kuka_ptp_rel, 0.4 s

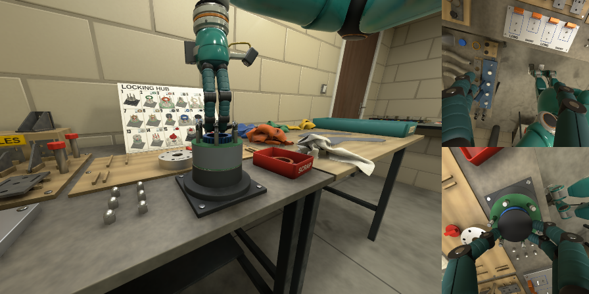R joints 99 81 -62 122 104 -94 -87, 410 -236 991, 0 0 -100, -88 47 0, 47, tips 0 -33 145, 12 34 147, -12 28 146. L joints 27 135 19 85 -44 114 -72, 339 403 1263, 0 0 -100, 0 -100 0, 126, tips 0 75 145, 12 -74 147, -12 -74 147. Torso joints 433. Base. Head -40 15. Camera 175 -60 1018, 74 -62 -26, -64 -77 0

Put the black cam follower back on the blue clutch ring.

R: PTP_REL {A1 -1.20, A2 -0.10, A3 -0.43, A4 0.50, A5 -1.23, A6 1.06, A7 0.11}
R: GRIP(32.2)
